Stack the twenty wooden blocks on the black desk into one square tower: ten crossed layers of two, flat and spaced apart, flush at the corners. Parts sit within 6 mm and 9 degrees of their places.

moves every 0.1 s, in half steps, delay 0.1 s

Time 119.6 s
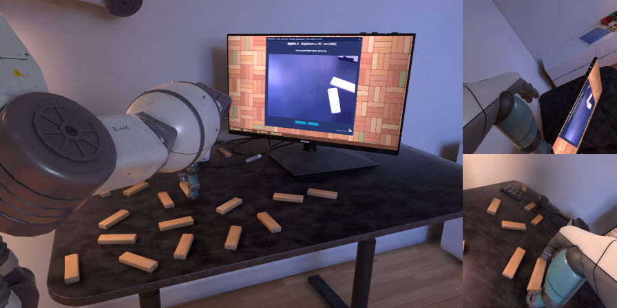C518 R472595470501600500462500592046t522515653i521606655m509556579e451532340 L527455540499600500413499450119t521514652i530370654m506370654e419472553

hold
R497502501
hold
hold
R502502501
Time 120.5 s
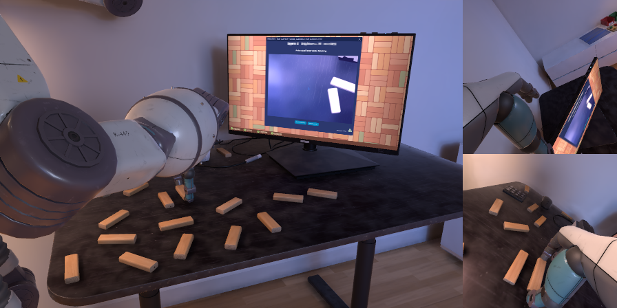C518 R471598472499600501461499592046t522515653i521606655m509556579e451534342 L527455540499600500413499450119t521514652i530370654m506370654e419472553

R499510502
R499506502501502498500
R500506500
R500506500
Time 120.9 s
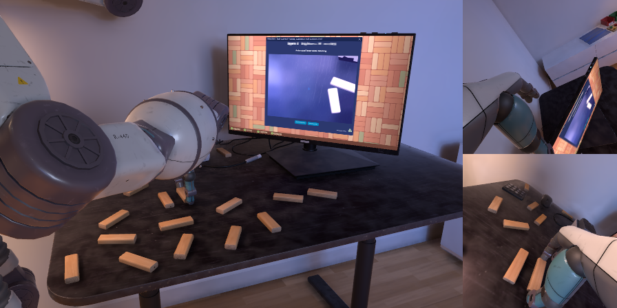C518 R471600472500600501462499592046t522515653i521606655m509556579e450534342 L527455540499600500413499450119t521514652i530370654m506370654e419472553

R500506500
R500506500
R500506500
R500500500
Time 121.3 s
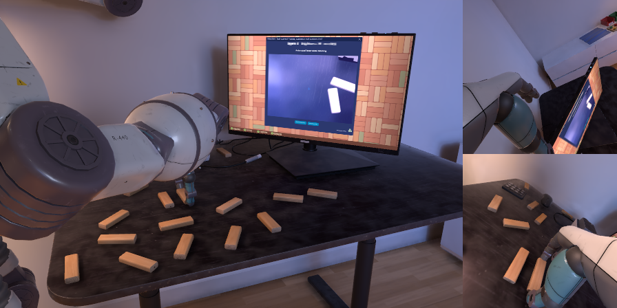C518 R471600472500600501462499592046t522515653i522606655m509556579e450534342 L527455540499600500413499450119t521514652i530370654m506370654e419472553

hold
hold
hold
hold
hold
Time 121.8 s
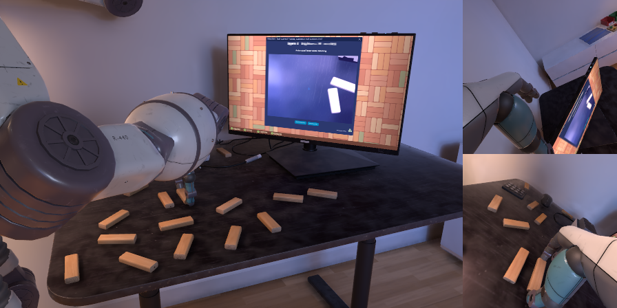C518 R471600472500600501462499592046t522515653i521606655m509556579e450535342 L527455540499600500413499450119t521514652i530370654m506370654e419472553

Rt500507500i500494500
R500502500t500502500i500498500
Rt500499500i500501500
hold
Rt500499500i500501500
R500500500t500499500i500501500
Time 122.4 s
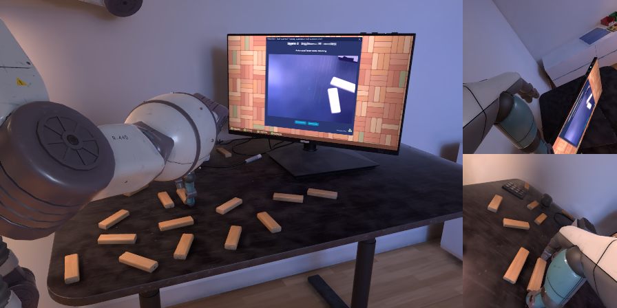C518 R471600472500600501462499592049t522513653i521607655m509556579e450535342 L527455540499600500413499450119t521514652i530370654m506370654e419472553

R500498500t500497500i500504500
R500494500t500490500i500508500m500499505
R500482500t500488500i500510500m500500507
R501470496t500489500i500508500m500500507
R512464479500506500500i500503500m500500507
